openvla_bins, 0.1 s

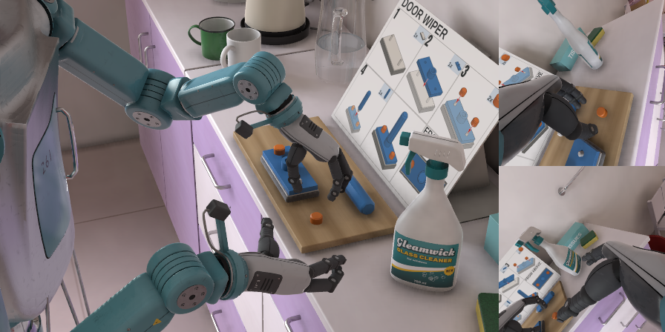R 75 112 1189, 34 -34 88, 86 48 -15, 96, tips 15 -12 123, 21 106 124, 4 106 125. L 115 40 1443, 2 83 56, -95 -16 26, 46, tips 15 -16 124, 21 -77 125, 4 -78 126. Base. Camera 1710, -2 -83 -55

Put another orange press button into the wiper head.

128 128 128 128 128 128 255 128 128 128 128 128 128 128 128 128 129 129 127 128 128 128 124 128 128 128 128 128 128 128 128 128 128 128 128
